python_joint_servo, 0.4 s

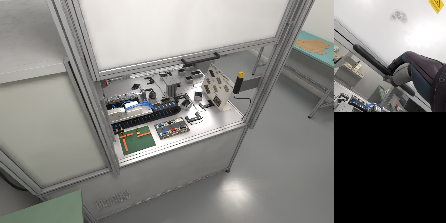R joints 142 6 63 76 -76 -37 -56, 279 -638 689, 24 -80 -55, 17 -52 84, 7, tips 14 28 104, 18 47 106, 4 47 106, -11 50 102, -23 49 92. Torso joints 688. Base. Camera 199 -2754 1252, 6 72 -69, 100 -8 0
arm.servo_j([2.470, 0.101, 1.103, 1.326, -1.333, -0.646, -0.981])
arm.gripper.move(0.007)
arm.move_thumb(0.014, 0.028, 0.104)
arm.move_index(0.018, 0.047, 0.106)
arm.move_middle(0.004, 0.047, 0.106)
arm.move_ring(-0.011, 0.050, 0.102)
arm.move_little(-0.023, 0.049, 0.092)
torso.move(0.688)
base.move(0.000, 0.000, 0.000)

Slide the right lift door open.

arm.servo_j([2.469, 0.103, 1.104, 1.321, -1.336, -0.643, -0.974])
arm.gripper.move(0.039)
arm.move_thumb(0.013, 0.012, 0.104)
arm.move_index(0.018, 0.065, 0.105)
arm.move_middle(0.004, 0.066, 0.105)
arm.move_ring(-0.011, 0.064, 0.102)
arm.move_little(-0.023, 0.063, 0.092)
